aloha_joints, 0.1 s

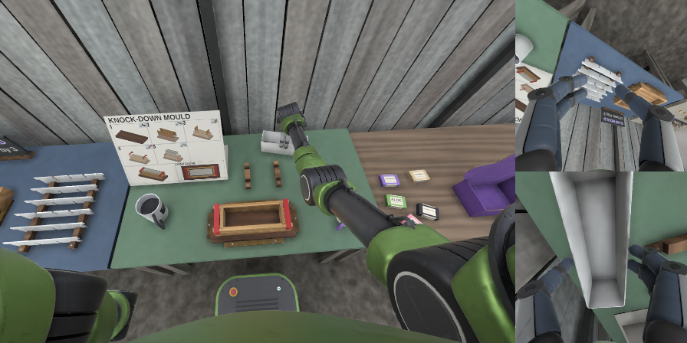R joints -6 40 45 -16 -48 -155, 757 -176 903, 0 0 -100, -98 22 0, 78, tips 0 -50 146, 12 48 147, -12 44 146. L joints 84 14 133 -7 -102 -142, 162 666 1158, 33 17 -93, -47 88 0, 39, tips 0 29 145, 12 -28 147, -12 -27 147. Torso joints 714. Base. Camera 101 -3 1704, 51 -3 -86, -7 -100 0
[1.462, 0.237, 2.324, -0.125, -1.788, -2.475, 0.31, 0.000, 0.029, 0.145, 0.012, -0.028, 0.147, -0.012, -0.027, 0.147, -0.098, 0.704, 0.781, -0.278, -0.831, -2.704, 0.62, 0.000, -0.050, 0.146, 0.012, 0.048, 0.147, -0.012, 0.044, 0.146, 0.714, 0.000, 0.000, 0.000]

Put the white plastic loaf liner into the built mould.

[1.462, 0.237, 2.324, -0.125, -1.788, -2.474, 0.32, 0.000, 0.029, 0.145, 0.012, -0.028, 0.146, -0.012, -0.028, 0.147, -0.097, 0.704, 0.780, -0.278, -0.831, -2.704, 0.56, 0.000, -0.045, 0.146, 0.012, 0.043, 0.147, -0.012, 0.044, 0.147, 0.714, 0.000, 0.000, 0.000]
